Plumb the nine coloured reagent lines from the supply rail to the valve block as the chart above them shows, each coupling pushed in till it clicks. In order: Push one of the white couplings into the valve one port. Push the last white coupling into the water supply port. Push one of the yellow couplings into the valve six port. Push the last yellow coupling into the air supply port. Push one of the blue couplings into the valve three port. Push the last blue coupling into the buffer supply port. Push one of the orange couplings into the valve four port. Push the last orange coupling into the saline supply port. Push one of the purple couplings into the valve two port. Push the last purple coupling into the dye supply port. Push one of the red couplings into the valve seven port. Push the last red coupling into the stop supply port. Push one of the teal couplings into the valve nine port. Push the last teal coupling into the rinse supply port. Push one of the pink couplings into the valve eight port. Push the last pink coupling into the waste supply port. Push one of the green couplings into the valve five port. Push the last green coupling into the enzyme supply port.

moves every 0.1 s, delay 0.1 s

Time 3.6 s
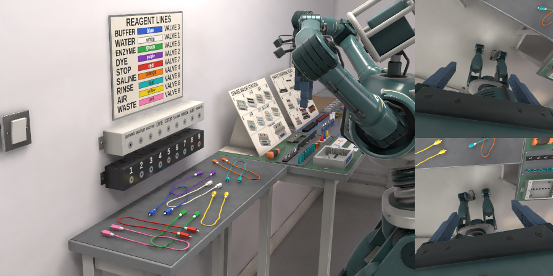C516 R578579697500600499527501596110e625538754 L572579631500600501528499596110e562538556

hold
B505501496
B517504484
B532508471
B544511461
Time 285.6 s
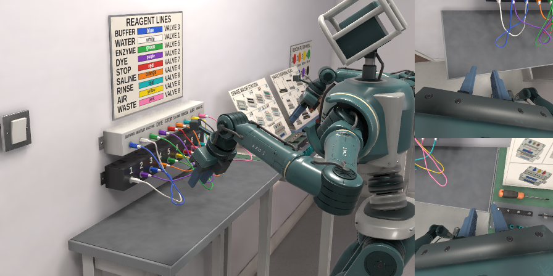C516 R581622757444582506511500599031e687584743 L494623580461582541572500569031e568599506

hold
hold
hold
hold
hold
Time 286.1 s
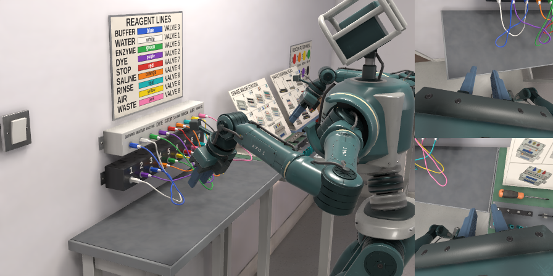C516 R581622757444582506511500599031e687584743 L494623580461582541572500569031e568599506

done
